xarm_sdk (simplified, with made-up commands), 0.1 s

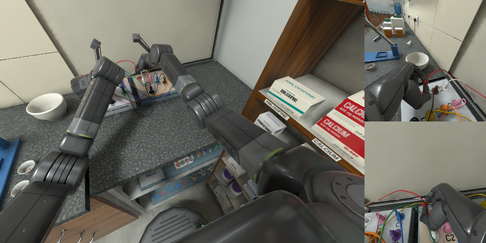R 780 -59 88, 22 66 -72, 95 -31 0, 2, tips 16 34 106, 18 57 108, 7 45 64, -10 43 57, -22 42 52. L 676 145 105, 67 5 -74, 1 -100 -6, 2, tips 18 -34 106, 19 -58 108, 7 -45 63, -10 -43 56, -22 -42 51. Base. Camera 90 -30 471, 59 -25 -77, -37 -93 2
right.set_servo_cartesian([780.0, -58.9, 87.5, 179.8, -43.9, 72.1])
right.set_gripper_position(22)
right.move_thumb(16.4, 33.7, 106.5)
right.move_index(18.3, 57.3, 108.4)
right.move_middle(6.7, 45.0, 63.6)
right.move_ring(-10.1, 42.9, 56.7)
right.move_little(-21.6, 41.8, 51.5)
left.set_servo_cartesian([676.1, 145.4, 104.9, -175.5, -42.1, -2.2])
left.set_gripper_position(21)
left.move_thumb(17.9, -34.0, 106.1)
left.move_index(18.8, -57.6, 107.9)
left.move_middle(6.7, -45.0, 62.9)
left.move_ring(-10.1, -43.0, 56.0)
left.move_little(-22.0, -41.6, 50.9)
base.move(0.0, 0.0, 0.0)

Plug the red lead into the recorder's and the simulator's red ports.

right.set_servo_cartesian([779.7, -61.8, 82.0, 179.8, -43.9, 72.1])
right.set_gripper_position(1)
right.move_thumb(16.1, 37.1, 105.1)
right.move_index(19.3, 51.6, 105.2)
right.move_middle(6.7, 45.0, 63.7)
right.move_ring(-10.4, 43.4, 56.1)
right.move_little(-22.1, 41.8, 51.6)
left.set_servo_cartesian([675.9, 145.0, 89.7, -175.5, -42.1, 1.3])
left.set_gripper_position(5)
left.move_thumb(18.0, -37.9, 104.1)
left.move_index(19.4, -53.5, 105.9)
left.move_middle(6.6, -45.0, 62.8)
left.move_ring(-10.3, -43.2, 55.9)
left.move_little(-21.5, -41.5, 51.1)
base.move(-0.1, 0.1, 0.0)
